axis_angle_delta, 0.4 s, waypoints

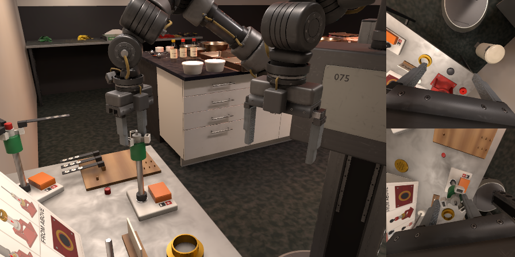R 508 -423 218, 0 0 -100, -99 -11 0, 53. L 452 -70 280, 0 0 -100, 0 100 0, 110. Base. Camera 927 132 522, -70 -60 -39, -65 76 0

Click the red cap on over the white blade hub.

right position: 0.1 -0.5 2.4; rotation: 0.53 0.43 0.73 0.6
left position: 0.0 0.0 0.0
base: 0.0 0.0 0.0
